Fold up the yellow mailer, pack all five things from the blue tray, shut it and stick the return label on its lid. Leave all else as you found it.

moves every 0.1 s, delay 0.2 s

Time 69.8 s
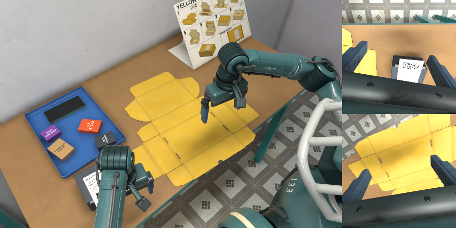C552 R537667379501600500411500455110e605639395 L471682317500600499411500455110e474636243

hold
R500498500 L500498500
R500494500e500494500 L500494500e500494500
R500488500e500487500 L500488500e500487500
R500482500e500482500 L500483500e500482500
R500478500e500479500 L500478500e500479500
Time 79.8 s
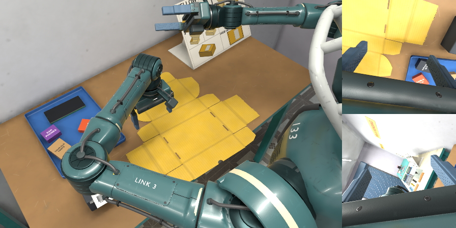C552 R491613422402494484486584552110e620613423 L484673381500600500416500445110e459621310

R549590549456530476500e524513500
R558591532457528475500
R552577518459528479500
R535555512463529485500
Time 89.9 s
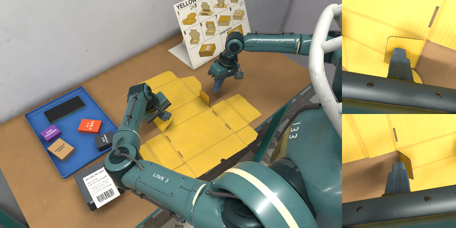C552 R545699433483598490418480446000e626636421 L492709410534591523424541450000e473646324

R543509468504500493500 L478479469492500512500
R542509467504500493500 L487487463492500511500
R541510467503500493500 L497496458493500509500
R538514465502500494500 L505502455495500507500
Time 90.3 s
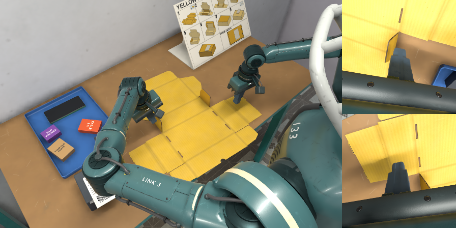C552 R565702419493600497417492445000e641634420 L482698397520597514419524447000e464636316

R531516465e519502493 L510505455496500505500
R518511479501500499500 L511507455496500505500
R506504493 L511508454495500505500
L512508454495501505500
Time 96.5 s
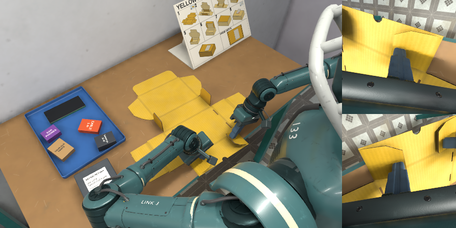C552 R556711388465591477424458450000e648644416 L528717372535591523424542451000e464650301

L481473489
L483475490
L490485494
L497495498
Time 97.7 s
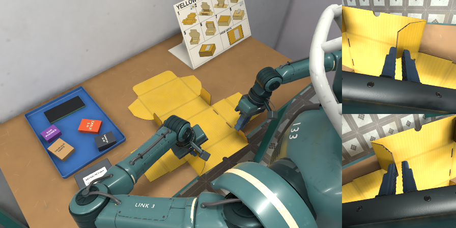C552 R561701391476596484421471446016e648639417 L521703370531593519415536461017e460642297

R515488497508500488500 L504501521506527509540
L503506521507528506540
L503508522507528505540
R500500499500500499500 L503508521507528504535
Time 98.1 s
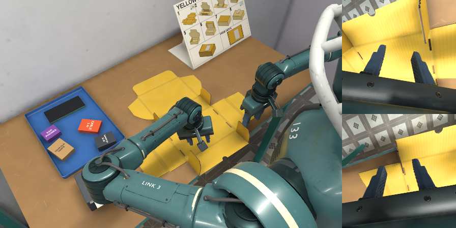C552 R569692391499600500417499444050e638632421 L523702379521597514402521501053e463639313

R500500499 L502508521507528504500
L502509521507528505500
L504512523507529505500
R500503500 L507516525507529504500
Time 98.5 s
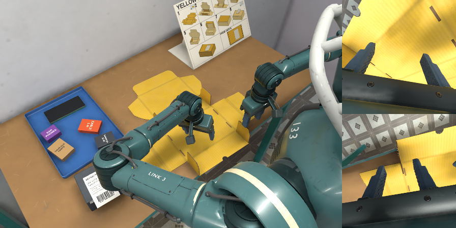C552 R569693390500600500417500444050e638632421 L524706388522597514411513544089e468640320

R500513500 L510524528507528504500e522508524
R500521500 L511528526506524504500
R501523500 L507521515504513503500
R500523499 L502513504502504501500
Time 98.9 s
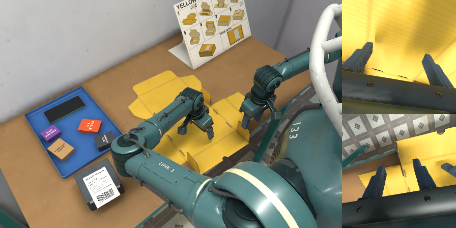C552 R569696390500600500417500444050e638633421 L527714400522597514438503578092e475642330

R500523499 L499509500
R500520500 L499508499
R500511501 L499509499
hold
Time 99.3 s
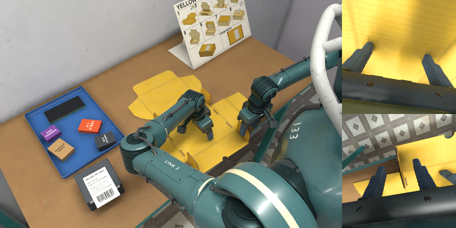C552 R570706390500600500417500444050e637638420 L529719403522596515444500583092e480645333

hold
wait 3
R499500502
hold
hold
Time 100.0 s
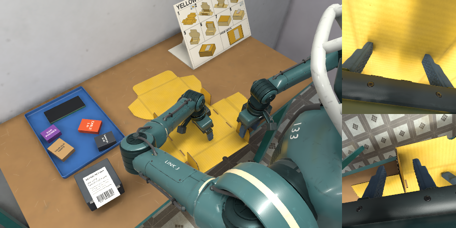C552 R570708390500600500417500444050e637639420 L529719403522596515444500583092e480645333

R500501501499500500496
R500501502
R500501503500500500496
R500501503500500500496
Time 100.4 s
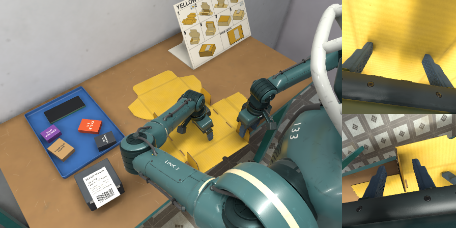C552 R570708391500600499417500444046e638639420 L529719403522596514444500583092e480645333

R500501502500500500496
R500501501500500500496
R500501501500500500496
R500500501500500500496
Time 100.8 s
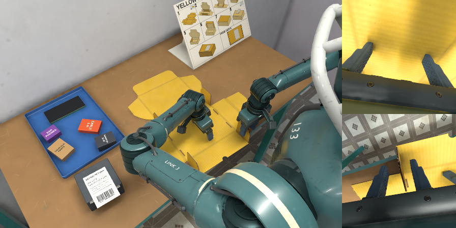C552 R570708391500600500417500444038e638639419 L529719403522596514444500583092e480645333

R500500501500500500496
R500500501500500499496
R499501501500500499496
R499501500500500500496
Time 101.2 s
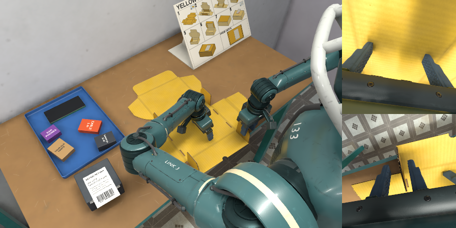C552 R570708391500600500417500444030e638639419 L529719403522596514444500583092e480645333

R500500500500500500496
R500500501500500500496
R499500501499500500496
R499501501499500500496
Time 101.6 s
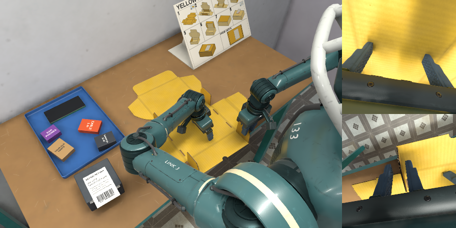C552 R570708391501600500417501444022e638639419 L529719403522596514444500583092e480645333

R500501501500500500496
R500501501500500500496
R500500501500500500496
R500500501500500500496
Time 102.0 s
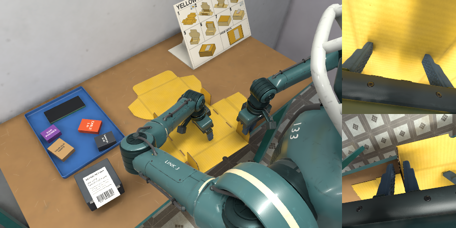C552 R570708391500600500417500444014e638639419 L529719403522596514444500583092e480645333

R499500501500500500497
R499501501500500500497
hold
R498499503499500500497
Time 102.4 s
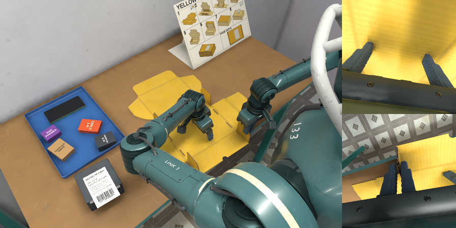C552 R570708391500600500417500444005e638639419 L529719403522596514444500583092e480645333

R494493509497499499500
R491490514495499496500
R489489515492500494500
R489490515489501493500
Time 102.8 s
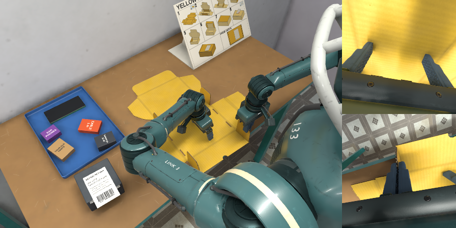C552 R569708393503600495418500443002e638639420 L529719403522596515444500583092e480645333

R489491515488501492506e482494503
R489493515488502492500
R489494514488502492500
R489496514487501492500
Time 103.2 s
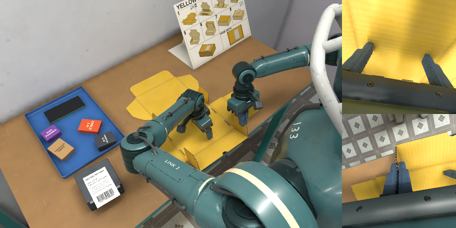C552 R566705398518595476418501442002e630638421 L528719404522596515443500582091e480645333

R489498514487501491500
R489501516489501493500
R487505519494501496500
R485510521498501499500
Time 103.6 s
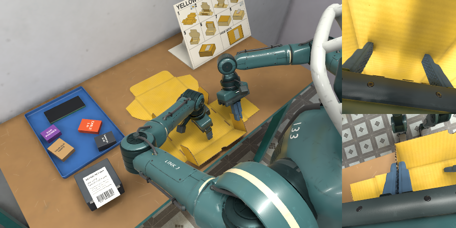C552 R562704403531584456418500443002e619639420 L528719404522596515444500583091e480645333

R485515520501501501506
R486520519503502501500
R489523516
R492523511
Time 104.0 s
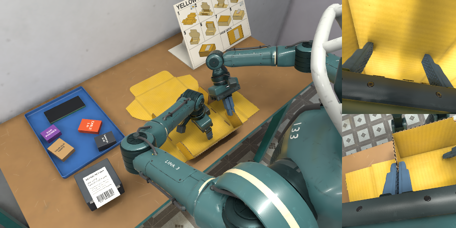C552 R557707411534580451418499442003e608641417 L528719404522596515444500583091e480645333

R496516505
R499511501502500501506
hold
hold
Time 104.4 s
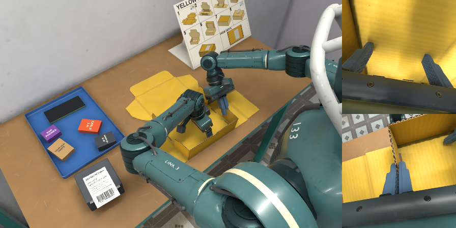C552 R553712415533581452418500443003e601644414 L528719404522596515444500583091e480645333

R502506498
hold
hold
R501506498500500500540
R501506498500500500540
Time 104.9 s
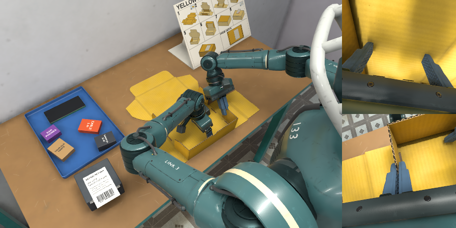C552 R553712415533581452418500443002e601644414 L528719404522596515444500583091e480645333

R501503500501500501540
R500500501501500501533
hold
hold
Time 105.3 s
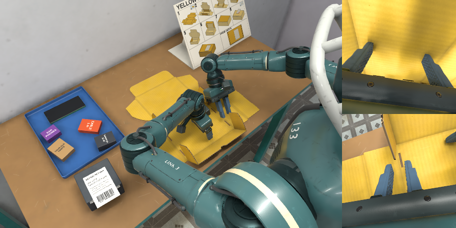C552 R554714414533582452418500443026e602644414 L528719404522596515444500583091e480645333

hold
hold
R500499501
R495487507
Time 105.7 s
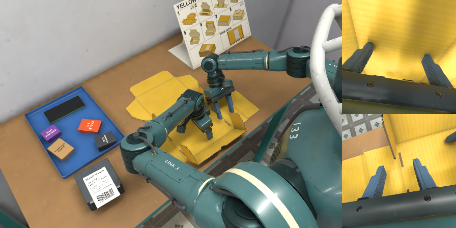C552 R554713415532582453418500443050e602644414 L528719404522596515444500583091e480645333

R489471515502500501500
R485469519509500506500e502476509
R485477519516500511500
R485482519519500513500
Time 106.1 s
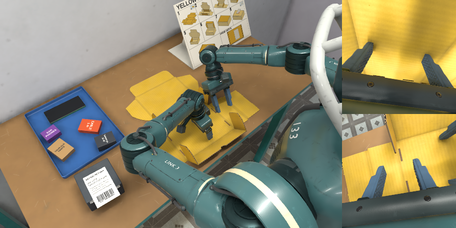C552 R550705419531584455418500443050e600641415 L528719404522596515444500583091e480645333

R483483520520500514500
R478487527519500513500
R475492535516500511500
R476505536512501508500
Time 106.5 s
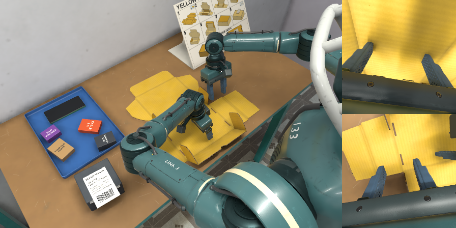C552 R543697428512598482418500443050e608632419 L528719404522596515444500583091e480645333

R479518532509500506500
R488523520505500504500
R498520508e494506498
R502518503501500500500
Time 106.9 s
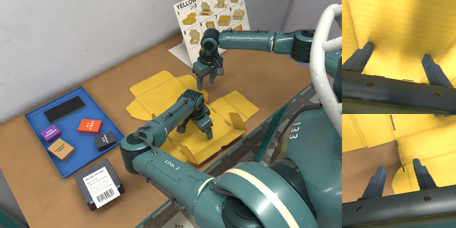C552 R533701442501600499418500443050e603632418 L528719404522596515444500583091e480645333

R503517502
R502512501
R501505501
hold
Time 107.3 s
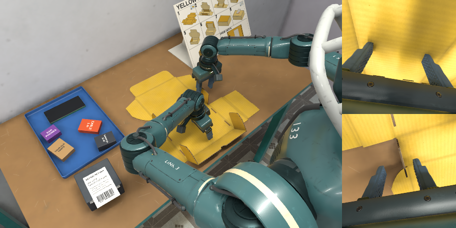C552 R534708443500600500417500443050e602635417 L528719404522596515444500583091e480645333

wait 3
R500501500
hold
hold
R498500501500500500496
R495500502
R494500503500500500496
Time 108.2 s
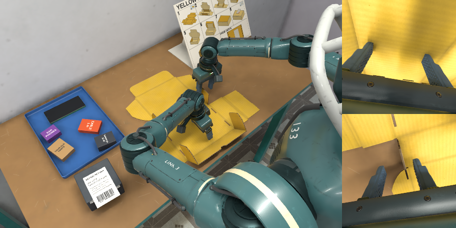C552 R534709443500600500417500444050e602636417 L528719404522596515444500583091e480645333

R494500503500500500496
R497500502500500500496
R499500501500500500496
R500500501500500500496
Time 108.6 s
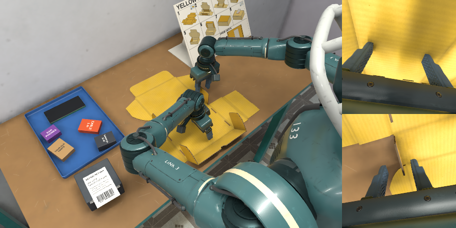C552 R531709444500600500418500443041e599636416 L528719404522596515444500583091e480645333

R499500500500500500496
R499500500500500500496
R500501500500500500496
R500501501500500500496
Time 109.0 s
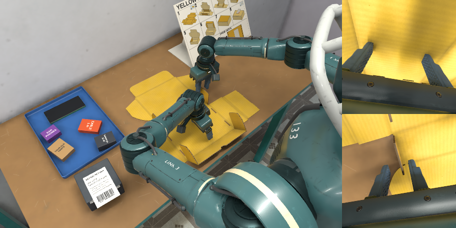C552 R531708444500600500418500443033e598636415 L528719404522596515444500583091e480645333

R500501501500500500496
R500500500500500500496
R500500500500500500496
R500500500500500500496
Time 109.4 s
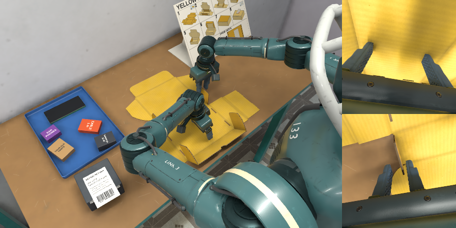C552 R531709445500600500418500443025e598636415 L528719404522596515444500583091e480645333

R500501500500500500496
R500501501500500500496
R500501501500500500496
R499500500500500500496
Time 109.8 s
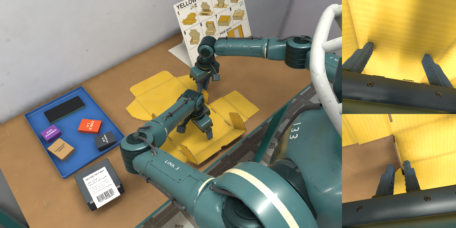C552 R531709444500600500418500443017e599636416 L528719404522596515444500583091e480645333

R500499499500500500496
R504494494502498501497
R510489487505496503497
R513490483509497506500
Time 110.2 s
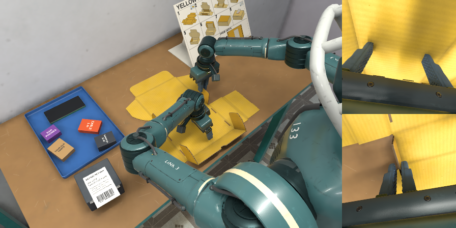C552 R532708444500600500418500443010e599636416 L528719404522596515444500583091e480645333

R514493481512499509497
R514497480513500510500
R514499478512500510500e533497504
R515504476509499507500
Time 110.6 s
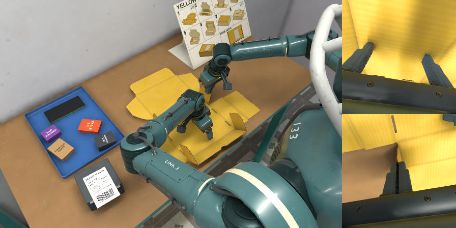C552 R538704437488598517419501441002e615633421 L529719403522596515445500583092e480645333

R515509475506498504500
R515516475501498501506
R515522477498498498500
R513528481
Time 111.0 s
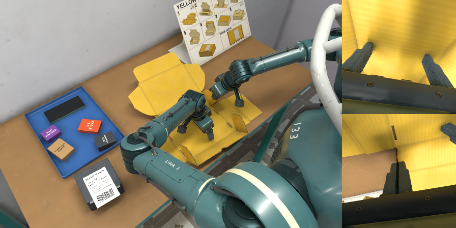C552 R543704429476591533419499442003e627633422 L529719403522596514445500584092e480645333

R510531484
R506525491
hold
R499511501
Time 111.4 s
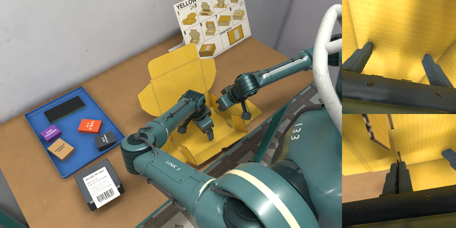C552 R549712421477592532419500442003e631637421 L529719403522596515445500584092e480645333

hold
hold
R498508502
R498507502498499499530 L497509499
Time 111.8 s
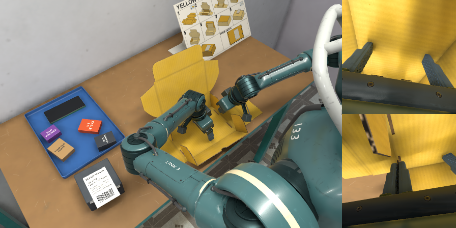C552 R549713420477592531419500441002e631638420 L529719403522596515445500584092e480646333

R499503501 L497510499
R499497501e499494502 L497511499
R497486506500501499500
R493481513500502499500
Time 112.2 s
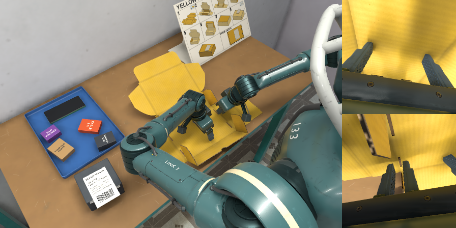C552 R549713420477593530419499441020e631639420 L529719403523596515445500584092e480645333

R488483518498502499500
R487487521496501497500
R486492523492500494500
R486496521488500492500
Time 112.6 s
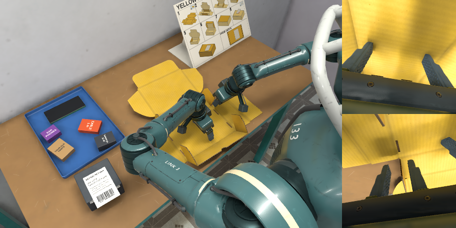C552 R546706426480593529418500443032e629634422 L529719403522596515445500584092e480646333

R490498513491500495500
hold
hold
hold
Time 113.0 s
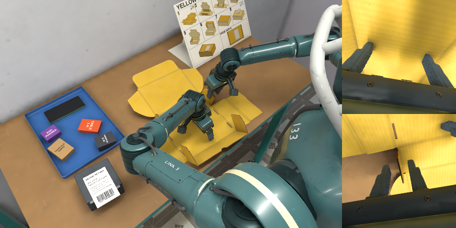C552 R541704433488598517418499443032e621632422 L529719403523596515445500583092e480646333

hold
hold
R499502501
R499502502
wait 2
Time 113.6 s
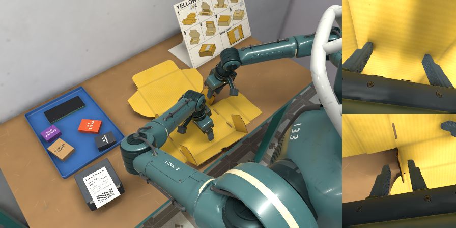C552 R541704433487598517418499443032e621632422 L529719403522596515445500583092e480646333

hold
R497504506493501495483
R495505511487501490500
R493505512485501489500
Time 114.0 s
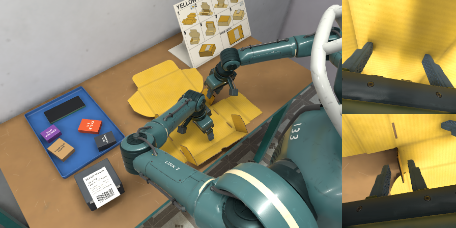C552 R541704433488598516418500443032e621632422 L529719403522596515445500583092e480646333

R493505511485501490500
R494505510486501491500
R495504510487501491500
R497503508491501493500
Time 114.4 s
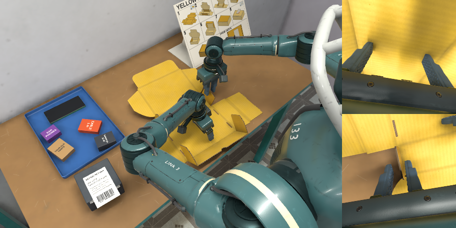C552 R538706438504600493417500444018e607634419 L529719403522596515445500583092e480646333

hold
hold
R500501502500500500500
hold
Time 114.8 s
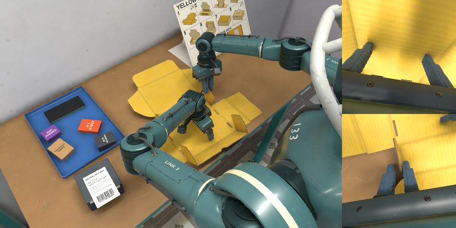C552 R537706440512598483416500445015e594636413 L529719403522596515445500583092e480646333

hold
R499501501500500500496
hold
R499501501500500500497
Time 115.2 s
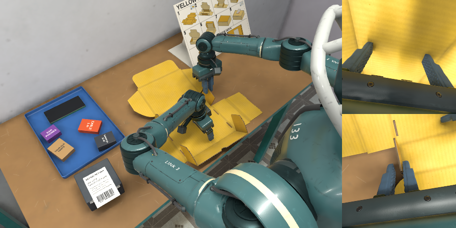C552 R537706440512598483416500445015e594636413 L529719403522596515445500583092e480646333

hold
R500501501500500500497
hold
hold
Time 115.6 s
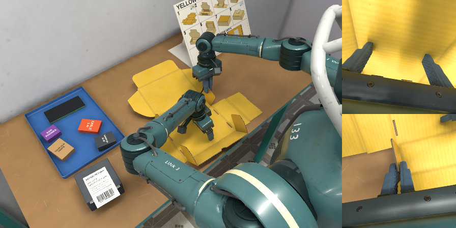C552 R537706440512598483417500445004e594636413 L529719403522596515445500583092e480646333

R501502503
hold
hold
R505498497505501502500
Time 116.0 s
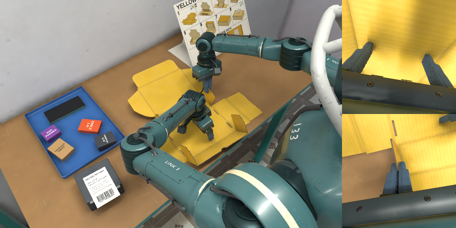C552 R536706440511598482417499445002e594636413 L529719403522596515445500583092e480646333

R509495491509501504500e540490518
R512495487511501506500
R512496484512501507500
R513499482513501508500
